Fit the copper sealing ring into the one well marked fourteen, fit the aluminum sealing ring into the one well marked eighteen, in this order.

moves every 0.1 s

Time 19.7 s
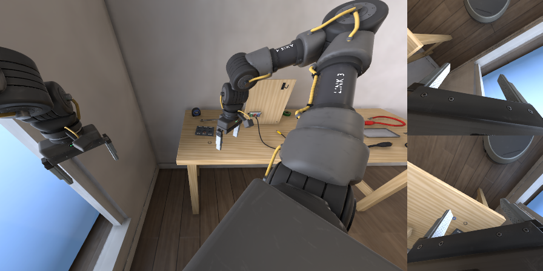C538 R529599364500600500430500429110e584505350 L420585317500600500430500428110e423493252

R500500500500500500460
R499500504499495499460
R498500510497488498460
R497501519495478496460
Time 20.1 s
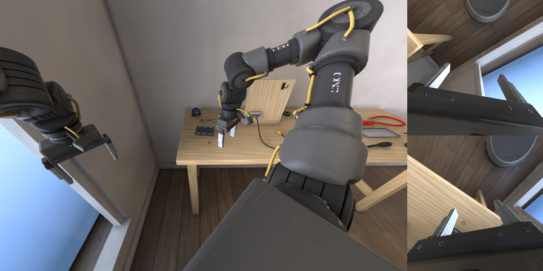C538 R528599367502600498438499422077e582504350 L420585317500600500430500428110e423494252

R495502526493470495460
R494503531493464493460
R493503532494463492460
R493503532495463491466e450497512
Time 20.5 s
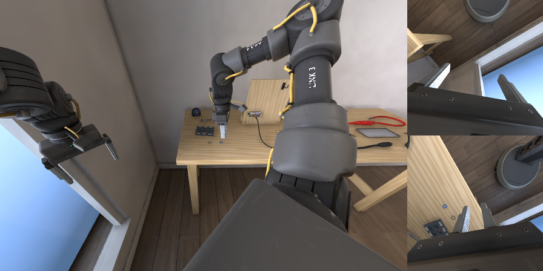C538 R526601379514599492480495402020e566501354 L420586317500600500430500428110e423493252

R493504532496462491500e455507515
R494505532498462490500e458510513
R493506533499462490500e457507509
R492506533500462490500e461508507
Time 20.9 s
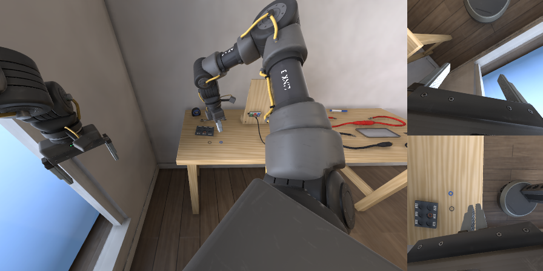C538 R523603391529596499530490405005e548504359 L420585317500600500430500428110e423494252

R491506531502463490500e467509506
R492507530503463490500e476511506
R492507531504463490500e480508504
R492508532506462491500e489510505
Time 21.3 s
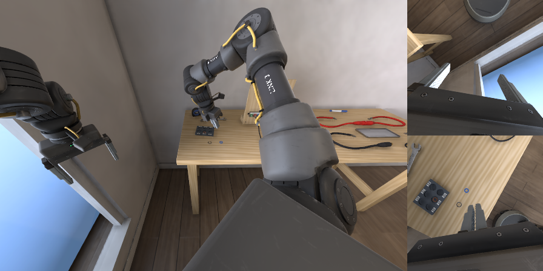C538 R521605402537591517566487426005e537508362 L420585317500600500430500428110e423494252

R491508531507462492500e497509505
R491508530508462493500e508513508
R490508530509462494500e515513508
R490509529509462495500e525517510
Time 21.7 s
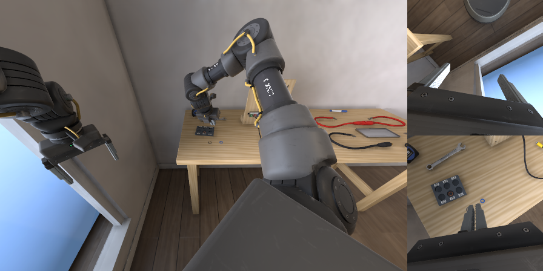C538 R516609416529584546594483472005e538512365 L420585317500600500430500428110e423493252

R490509529510462496500e533519510
R490509529511462498500
R491510528511462499500
R492509525510465500500e547515501
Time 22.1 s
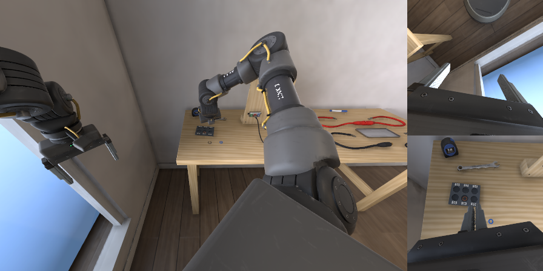C538 R513613427504576565596479519005e552519367 L420585317500600500430500428110e423494252

R493508521509469501500e546518500
R494506516507476502500e541517499
R495504512506482502500
R497501507504490502500
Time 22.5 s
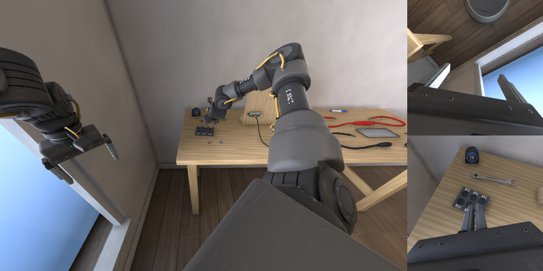C538 R511616433485570570587477543005e566525367 L420586317500600500430500428110e423494252

hold
hold
R499499499500499501500
R500500499
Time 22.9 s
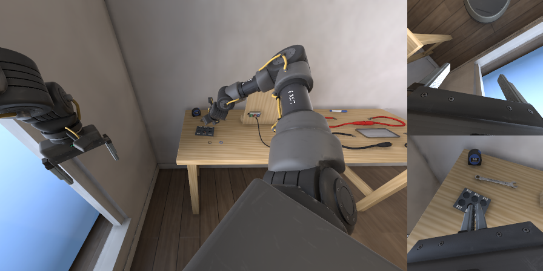C538 R510616434481569570586477546005e569526367 L420586317500600500430500428110e423494252

hold
R500506500e499505500 L500505500e500506499
R500514500e499514500 L500514499e500514499
R500523500e499522500 L499523499e499522500
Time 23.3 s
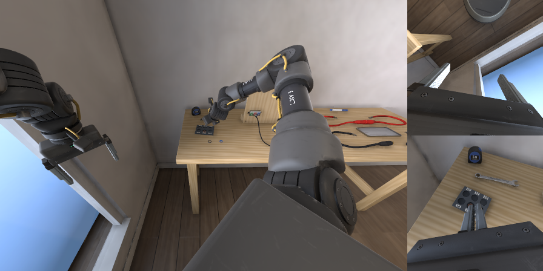C538 R510616434481569570586477546005e569526367 L420586317500600500430500428110e423494252

R499527500e499525501 L499528500e499525501
R499527500e498525501 L500528500e499525502
R500525499e499524501 L501525500e500524501
R500519499e501522499 L500520500e501522499
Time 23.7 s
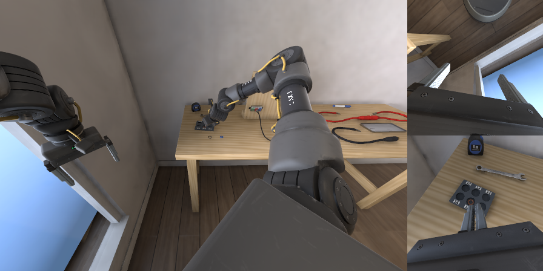C538 R510617433481569570586477546005e569526367 L420587317500600500430500428110e423493252

R500512499e502517498 L500512499e502517498
Re502509499
R500500500
L500500500
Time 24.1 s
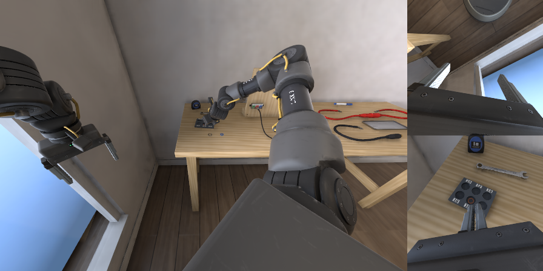C538 R510615434480569570586477546005e569526367 L420585317500600500430500428110e423493252

hold
hold
R497504506501500498500
R493507512502500496500
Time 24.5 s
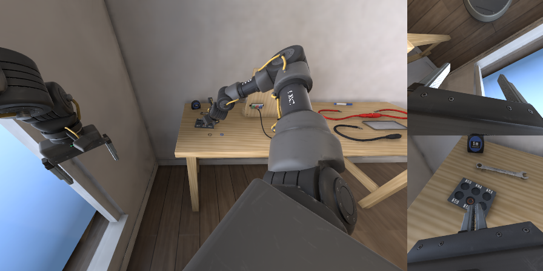C538 R510616434481569570586477546005e568527367 L420586317500600500430500428110e423494252

R489512518503500495500
R488516521503500494500
R490516519503500495500
R492512515502500496500
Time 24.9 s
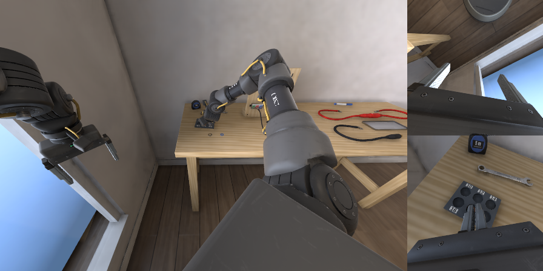C538 R506622442486567573583468545005e556529371 L420586317500600500430500428110e423494252

R496509509502501497500
R498508505
R499509501
R499508501
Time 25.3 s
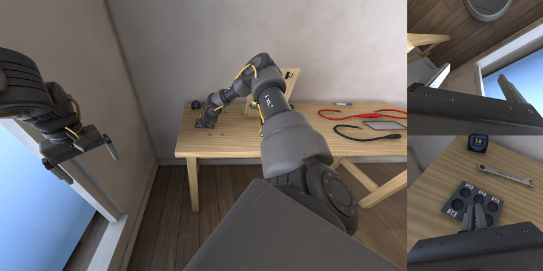C538 R505626444488566574583466544005e551532372 L420586317500600500430500428110e423494252

R500506500
R501504500
R500502499
hold
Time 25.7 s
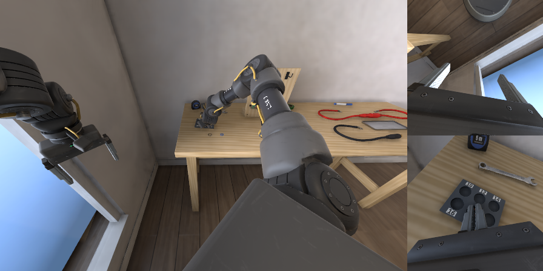C538 R505627445488566574583466544005e550533373 L420586317500600500430500428110e423494252

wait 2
R500500500
R499499499
R498499498
R496499498
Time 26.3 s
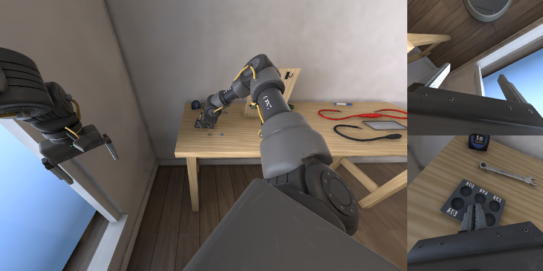C538 R504627444488566574583466544005e550533372 L420586317500600500430500428110e423494252

R496500498499500502500
R496500498498500504500
R498501498496500508500
R499501500494500511500
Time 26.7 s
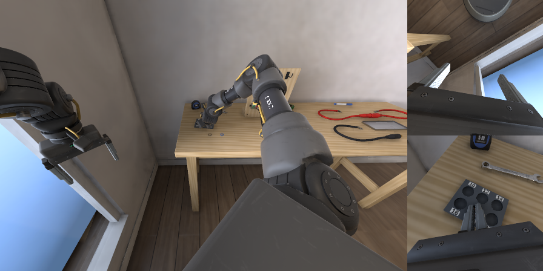C538 R503627443484568572585473545005e552533372 L420586317500600500430500428110e423494252

R501502500493500512500
R501502500494499511500
R501501500496499507500
R501501500498500504504
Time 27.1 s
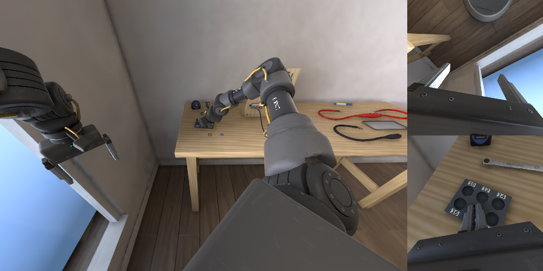C538 R503628444474570566587488547005e560535372 L420586317500600500430500428110e423494252

hold
R501502501
R501502501499500501500
R502503501499500502500
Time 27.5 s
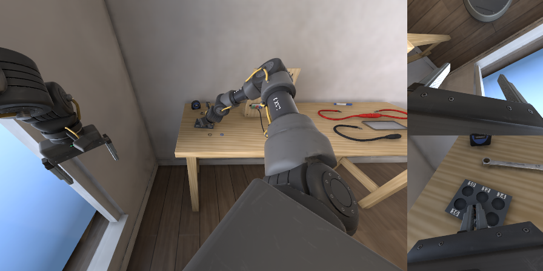C538 R503628444473570566588490547007e561536372 L420586317500600500430500428110e423494252

R502504501499500502500
R501504501499500502500
R501504501
hold
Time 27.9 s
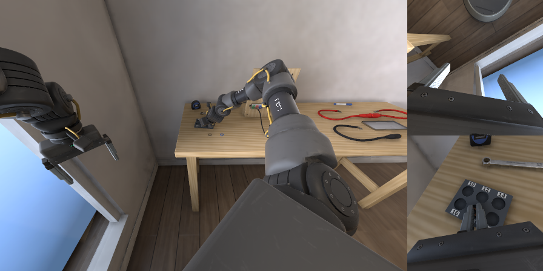C538 R503628444471570566588492547007e562536372 L420586317500600500430500428110e423494252

hold
R501503501
R501502501499500499497
R502502501
R501502501499500500500
R502502501
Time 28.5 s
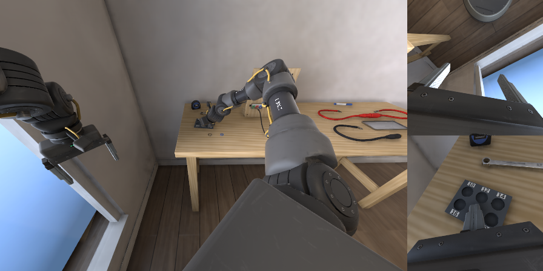C538 R504627444471570565588493547000e563536372 L420586317500600500430500428110e423494252

hold
hold
R502495500
R502488499500500499507
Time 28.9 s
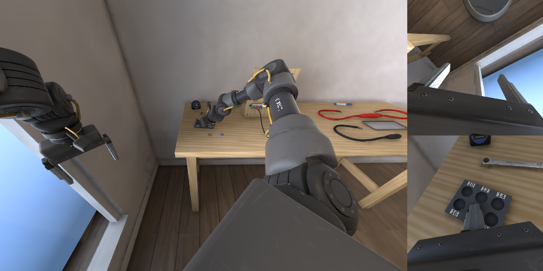C538 R504627444471570565588493547000e563536372 L420586317500600500430500428110e423494252

R504478494501500497500
R507474486503500494500
R509473479504500492500
R510478477505500491500
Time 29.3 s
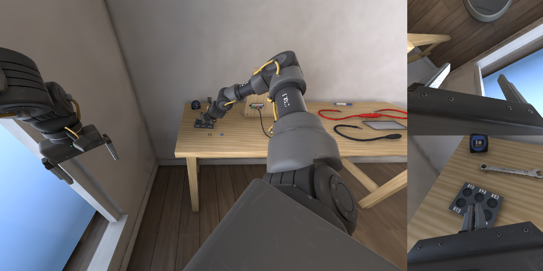C538 R506619440474570567587488547004e567529369 L420586317500600500430500428110e423494252

R509487482504500493500
R506495488503501495500
R503502494
R501506498
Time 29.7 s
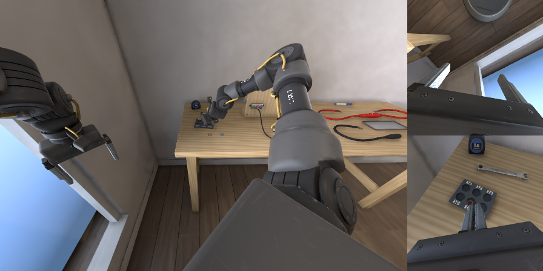C538 R509615434481568570586478545004e567525367 L420586317500600500430500428110e423494252

R500507499
R500504500
hold
R500500500
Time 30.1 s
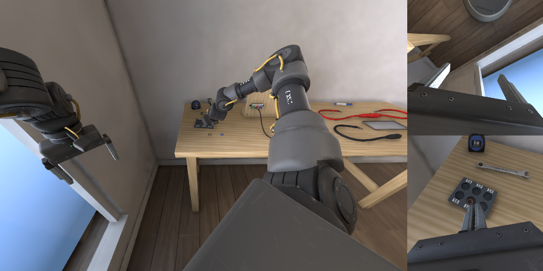C538 R509617434481569570586478545004e567526368 L420586317500600500430500428110e423494252

hold
hold
R496503505501500498500
R493507511502500496500
R490511516502500494500
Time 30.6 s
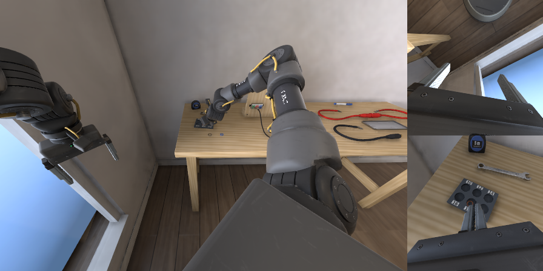C538 R507619437483568571585474545004e563527369 L420586317500600500430500428110e423494252

R489514518503500494500
R489513517503500495500
R491510513503500496500
R494508508502500497500
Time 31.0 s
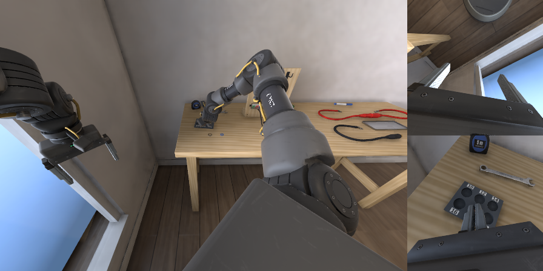C538 R503624443488567574583467544004e551530371 L420586317500600500430500428110e423494252

R497508504
R499509501
R500507500
R500506500
